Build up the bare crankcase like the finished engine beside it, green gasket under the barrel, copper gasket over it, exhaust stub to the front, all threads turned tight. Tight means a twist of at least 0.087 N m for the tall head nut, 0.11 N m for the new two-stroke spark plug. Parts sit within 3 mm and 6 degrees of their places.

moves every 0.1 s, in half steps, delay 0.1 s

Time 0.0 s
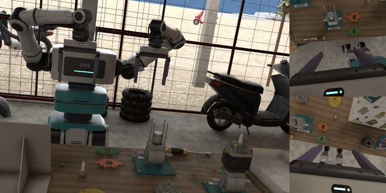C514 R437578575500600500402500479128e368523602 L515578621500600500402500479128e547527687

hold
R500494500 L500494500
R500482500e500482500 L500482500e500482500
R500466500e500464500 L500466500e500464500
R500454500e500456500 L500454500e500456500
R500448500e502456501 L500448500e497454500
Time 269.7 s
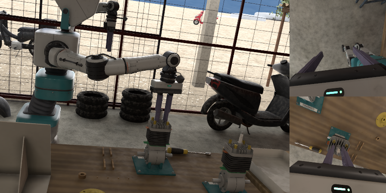C514 R530608574500600500410500456028e459556554 L451561753500600500516500401128e387509789

R500500500500402500472
R500500500500438500500
R500500500500478500500
R500500500500496500500
hold
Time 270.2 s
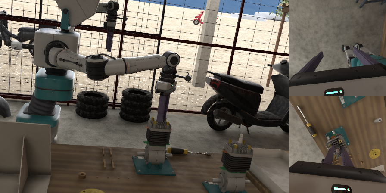C514 R530608574500600500458500409023e459556554 L451561753500600500516500401128e387509789

hold
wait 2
R502500501500544500500
R502502501500590500500e502496501
R502502501500604500500
R503502503500606500500
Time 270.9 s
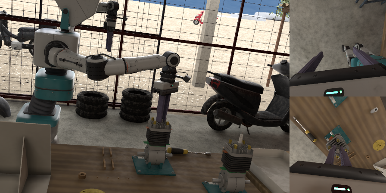C514 R530608573499600500431499428020e459556554 L451561753500600500516500401128e387509789

R503500503500606500500
R505500504501606498500
R506500502500606497500
R506500502500606497500
R507500504500606497500
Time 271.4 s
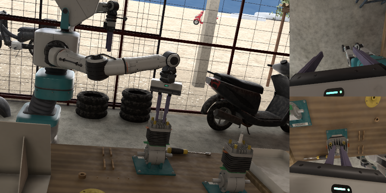C514 R529608573499600500402499519020e459556554 L451561753500600500516500401128e387509789

R507500504500606497500
R509500502498606499500e500494500 Le500502500
R509500502498606499500
R510502501498608496500
R510502501498608496500
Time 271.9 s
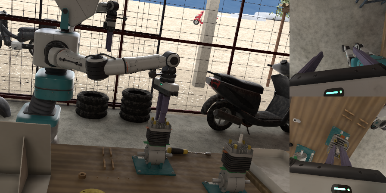C514 R529608574498600500463499593020e459556554 L451561753500600500516500401128e387509789

R510502501498606496500
R511500499497606497500
R510500498498606499500
R510502498497606497500
R510502498497608497500
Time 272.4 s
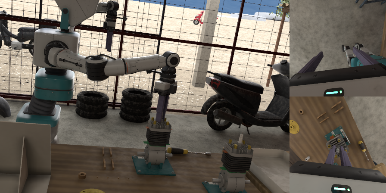C514 R529608574498600501559500581020e459557554 L451561753500600500516500401128e387509789

R508502496498608499500
R508502496498606499500
R508502496498606499500
R507502495497606500500e500496500
R507502495497606500500e501496498
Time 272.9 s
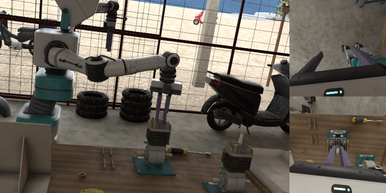C514 R529608574499600501600501493020e459558554 L451561753500600500516500401128e387509789

R505502497497608500500e500500500
R505500497497600500510
R504500495497562500508
R503500497498522499500
hold
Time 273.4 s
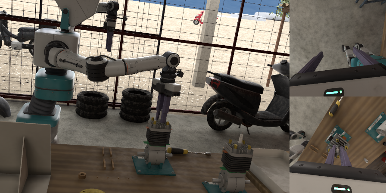C514 R530608574499600501560501420020e460557554 L451561753500600500516500401128e387509789

hold
R501500498
R501500498500492500500
R500500500500454500500
R500500500500414500500
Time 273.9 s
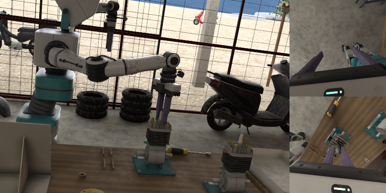C514 R530608574500600500560501420028e460557554 L451561753500600500516500401128e387509789

R500500500500394500500
R501500498500392500500
R501500498500392500500
R501502498501390498500
R501502498501390498500
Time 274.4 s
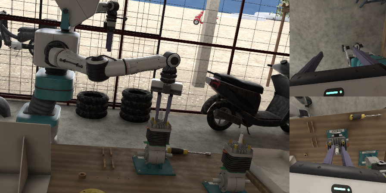C514 R530608574499600500600501502028e460557555 L451561753500600500516500401128e387509789

R500500500500392500500
R500500500500392500500
R500500500501390498500
R500500500501390498500e497492497 Le500500500
R500500500500390500500
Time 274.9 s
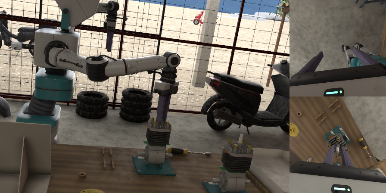C514 R530608574499600500548500587028e460557554 L451561753500600500516500401128e387509789

R500500500500392500500
R500500500500392500500
R500500500501390498500
R500500500501390498500
R500500500500392500500
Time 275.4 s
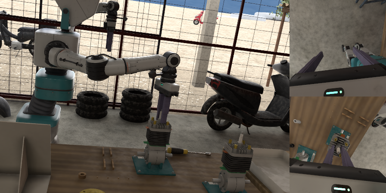C514 R530608574500600500448500586028e459556554 L451561753500600500516500401128e387509789

R500500500500392500500
R500500500500392500500
R500500497500398500472
R500500497500436500500
R501500498500476500500
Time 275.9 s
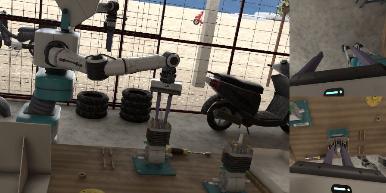C514 R530608574500600500400500501028e459556554 L451561753500600500516500401128e387509789

hold
hold
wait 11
R500500500500500500500
hold
hold
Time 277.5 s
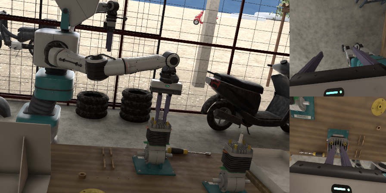C514 R529608573499600500401499490021e459556554 L451561753500600500516500401128e387509789

hold
R502500501500500500510
R502500501500500500508
hold
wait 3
R500500500500496500500
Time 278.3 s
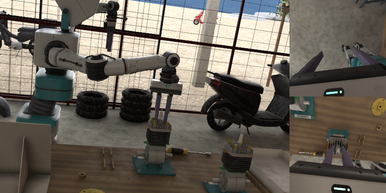C514 R529608574499600500401499490029e459556554 L451561753500600500516500401128e387509789

R502500501500484500500
R502500504500462500500
R500498503500436500500
R500498500500418500500
R500500500501410498500
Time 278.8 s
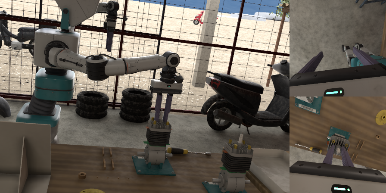C514 R530608574499600500408499462029e459556554 L451561753500600500516500401128e387509789

R500502500501410498500
R500500500500410500500
R500500500499424502471
R500500500500458500500
hold
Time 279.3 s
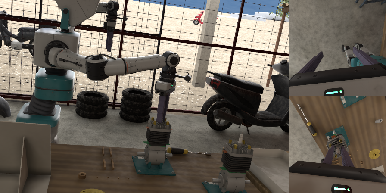C514 R530608574500600500465500406029e459556554 L451561753500600500516500401128e387509789

R500500500500498500500
R500500503
hold
hold
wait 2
R500500503500544500500
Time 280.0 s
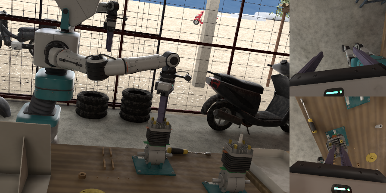C514 R530608574500600500471500404022e459556554 L451561753500600500516500401128e387509789

R500500503500590500500
R500500503500604500500
R500500503500598500500
R500500503500562500500
R500500503500522500500
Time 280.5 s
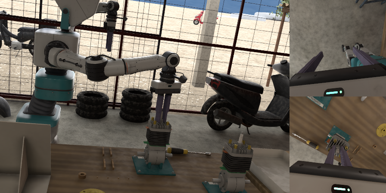C514 R529608573500600500413500451022e459557554 L451561753500600500516500401128e387509789

hold
hold
R500500503500542500500
R500500503500582500500
R500500503500594500500e498496499
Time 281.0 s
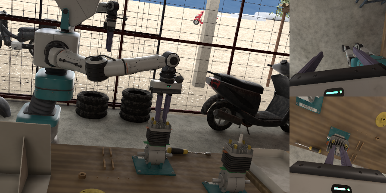C514 R529608573500600500403500474022e459557554 L451561753500600500516500401128e387509789

R500500503500596500500
R500500503500596500500
R500500503500596500500
R500500503500598500500
R500500503500598500500
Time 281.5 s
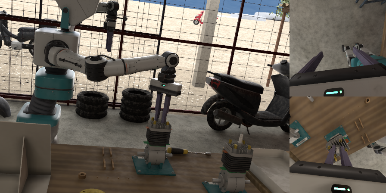C514 R529608573500600500420500560022e459557553 L451561753500600500516500401128e387508789

R502500504500596500500
R502500504500592500500
R502500504500578500500
R502500504500562500500
R502500504500554500500
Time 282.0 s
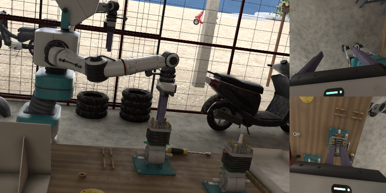C514 R529608574499600500489500599022e459558554 L451561753500600500516500401128e387508789

R502500504500552500500
R502500504500554500500
R502500504500550500500e500496497
R503500503500530500500
hold
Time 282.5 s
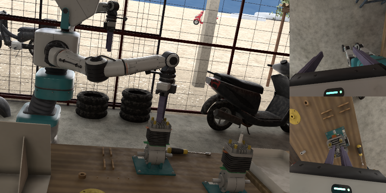C514 R529608574499600500535500594022e459558554 L451561753500600500516500401128e387509789

hold
hold
R502500504500546497500
R502500504498586499500
R503500503500580500500
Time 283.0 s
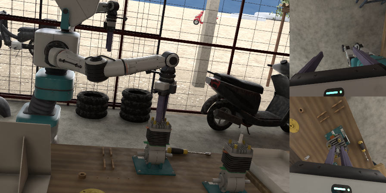C514 R529608574500600500557500582022e459558554 L451561753500600500516500401128e387509789

R503500503500562500500
R503500503500556500500
R503500503500554500500
R503500503500552500500
R503500503500548500500
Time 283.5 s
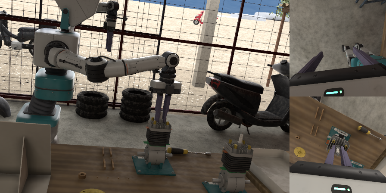C514 R529608574499600500593501537022e459558554 L451561753500600500516500401128e387509789

R502500501500532500500
hold
hold
R502500501500528500500
R503500503500554500500
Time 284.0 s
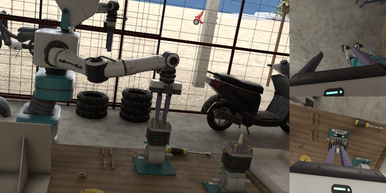C514 R529608574499600500599501516022e459558554 L451561753500600500516500401128e387509789

R503500503500558500500
R502500501500556500500
R502500501500554500500
R502500501500552500500
R502500501500552500500
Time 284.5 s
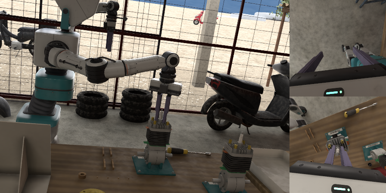C514 R529608574500600501593500463022e459559554 L451561753500600500516500401128e387509789

R502500501499552502500
R502500501499552502500e502494501
R502500501500548500500
R502500501500528500500
R500500503500510500500
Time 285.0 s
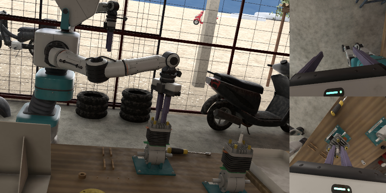C514 R529608574499600500567500426021e460558554 L451561753500600500516500401128e387509789

hold
hold
R500500503500498500510
R500500503500498500508
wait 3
R500500500
